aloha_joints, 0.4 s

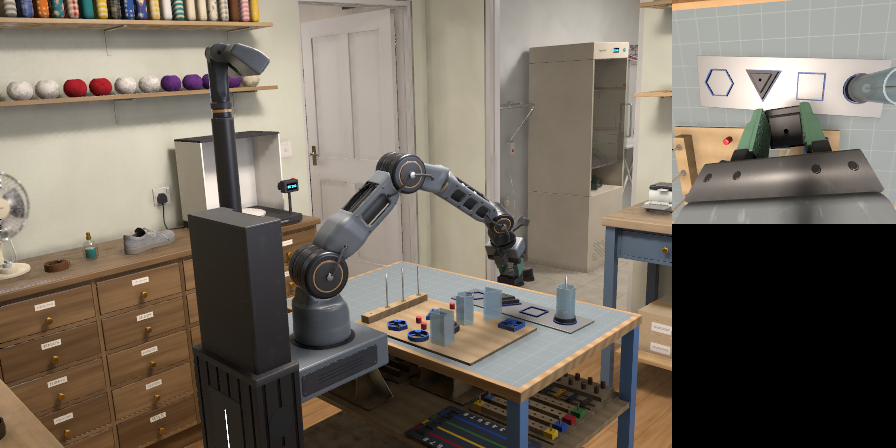R joints 15 42 82 25 31 137, 669 -125 145, 49 8 -87, 16 -99 -1, 38. Torso joints 555. Base. Camera -852 -1131 695, 64 74 -22, 75 -66 -6
[0.267, 0.736, 1.433, 0.429, 0.533, 2.392, 0.41, 0.555, 0.000, 0.000, 0.000]

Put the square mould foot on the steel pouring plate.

[0.292, 0.966, 1.221, 0.299, 0.463, 2.647, 0.30, 0.555, 0.000, 0.000, 0.000]
